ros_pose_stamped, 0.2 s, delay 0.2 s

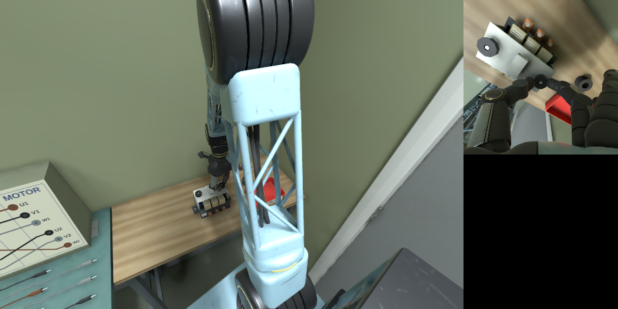R 498 -151 969, 1 -2 -100, 40 -92 2, 21, tips 0 -23 174, 30 119 162, 0 21 177, -30 119 162. Camera 8 153 1648, 61 -44 -66, -59 -81 0
pose: {position: {x: 0.4985, y: -0.1515, z: 0.9689}, orientation: {x: 0.979, y: 0.206, z: 0.004, w: 0.011}}
gripper: {position: 0.0210}
thumb: {thumb_x: 0.0000, thumb_y: -0.0232, thumb_z: 0.1744}
index: {index_x: 0.0303, index_y: 0.1188, index_z: 0.1620}
middle: {middle_x: 0.0000, middle_y: 0.0211, middle_z: 0.1769}
ring: {ring_x: -0.0303, ring_y: 0.1192, ring_z: 0.1615}

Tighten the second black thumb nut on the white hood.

pose: {position: {x: 0.4991, y: -0.1506, z: 0.9688}, orientation: {x: 0.990, y: 0.141, z: 0.003, w: 0.011}}
gripper: {position: 0.0060}
thumb: {thumb_x: 0.0000, thumb_y: 0.0080, thumb_z: 0.1593}
index: {index_x: 0.0303, index_y: 0.1058, index_z: 0.1707}
middle: {middle_x: 0.0000, middle_y: -0.0269, middle_z: 0.1479}
ring: {ring_x: -0.0303, ring_y: 0.1065, ring_z: 0.1700}
